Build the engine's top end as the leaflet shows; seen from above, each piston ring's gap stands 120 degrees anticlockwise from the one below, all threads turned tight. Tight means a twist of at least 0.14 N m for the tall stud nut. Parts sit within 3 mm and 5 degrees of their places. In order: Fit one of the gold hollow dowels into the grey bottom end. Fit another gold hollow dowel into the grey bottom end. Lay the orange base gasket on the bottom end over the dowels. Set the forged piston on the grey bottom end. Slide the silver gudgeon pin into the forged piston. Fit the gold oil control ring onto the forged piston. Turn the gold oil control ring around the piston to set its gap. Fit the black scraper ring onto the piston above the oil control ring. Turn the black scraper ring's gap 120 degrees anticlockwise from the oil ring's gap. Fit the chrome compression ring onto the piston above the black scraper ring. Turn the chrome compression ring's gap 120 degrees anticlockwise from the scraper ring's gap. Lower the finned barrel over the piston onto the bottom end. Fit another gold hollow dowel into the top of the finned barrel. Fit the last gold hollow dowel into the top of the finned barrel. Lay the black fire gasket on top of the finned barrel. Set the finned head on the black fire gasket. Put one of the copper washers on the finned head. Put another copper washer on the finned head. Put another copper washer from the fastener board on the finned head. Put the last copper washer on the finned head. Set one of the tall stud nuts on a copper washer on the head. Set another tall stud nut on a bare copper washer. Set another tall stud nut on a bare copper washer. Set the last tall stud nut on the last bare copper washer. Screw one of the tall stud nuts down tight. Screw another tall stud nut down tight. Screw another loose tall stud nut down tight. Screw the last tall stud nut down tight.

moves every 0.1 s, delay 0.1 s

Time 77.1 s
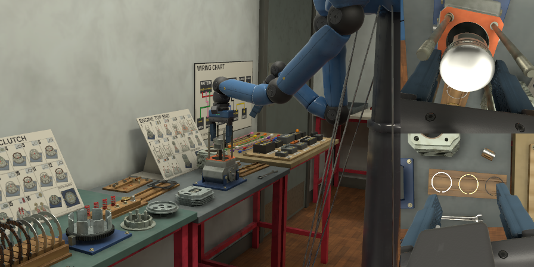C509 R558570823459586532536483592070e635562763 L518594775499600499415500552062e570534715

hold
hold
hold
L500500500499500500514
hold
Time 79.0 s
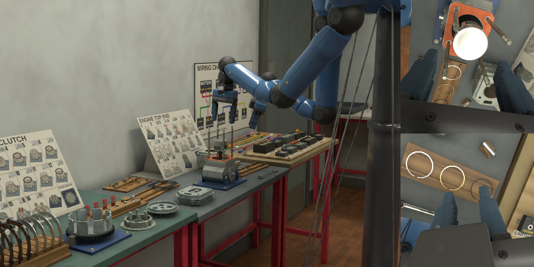C509 R556589837473594519498480598030e624563772 L521569772492599507410490542070e574539711

R491534530493473489500 L494462466517489515500
R490535530493475492500 L492467460515488515500
R490537530494480495500 L490473455513488514500
R490539529495485497500 L489479451511489512500
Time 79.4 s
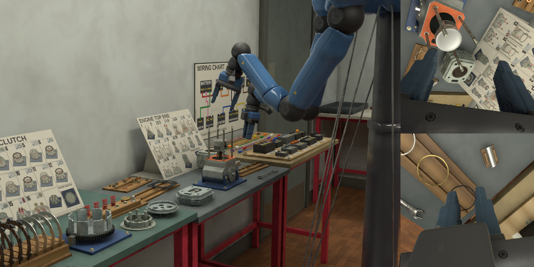C509 R551605851485599499457494590022e610560790 L518552758467590527410461520070e580550697

R491540525497491499500 L489486448508489511500
R493538521 L489491446506488510500
R496530514 L489495445504488508500
R498521507 L490498444502489507500
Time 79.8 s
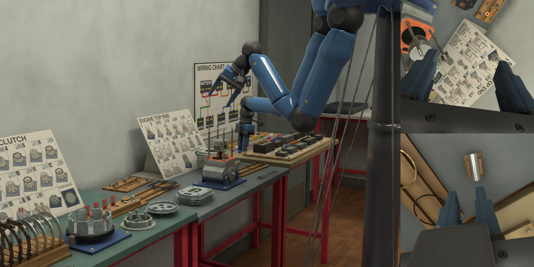C509 R547622862488599491443501582022e601554803 L514545735447579531417445498070e588557683

R500511503 L492501443500489505500
R500504501 L494503443499488503500
R500500500 L495506444498488502500
L496509445498488500500
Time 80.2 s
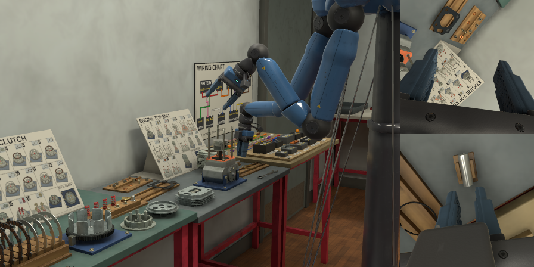C509 R547628864488599492444500583022e599552806 L511545710437574522423439483070e596561672

L498511445497488497500
L501512444497488496500
L504514444497488494500
L506515445497488493500
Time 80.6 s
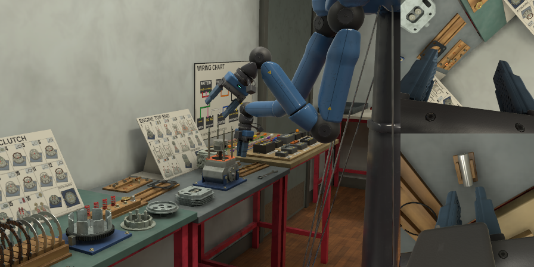C509 R547628864488599492444500583022e600552806 L510549688436576510425440473070e602562667

L509516446498488491500
L513518447498487489500
L516518448499487488500
L520518450500487489500
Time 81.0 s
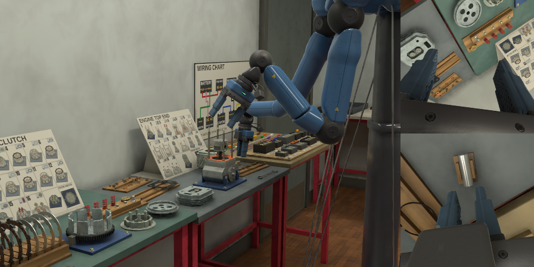C509 R547628864488599492444500583022e600552806 L514557661446584495424449459070e604562664

L524518452500487494500
L527518454499487500500
L530515460498488504500
L531513466498489504500
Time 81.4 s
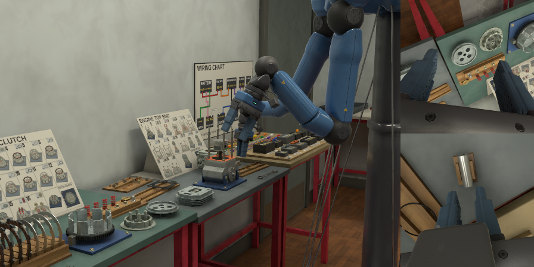C509 R547628864488599492444500583022e600552806 L525565640455588486429456445070e611563663

L525509476498491503500
L517506485498494502500
L508504493499497501500
hold
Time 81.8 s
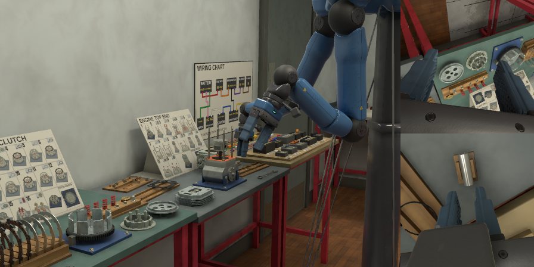C509 R547628864488599492444500583022e600552806 L536569629453586478440451437070e624562669

hold
hold
R499506501
R498512501
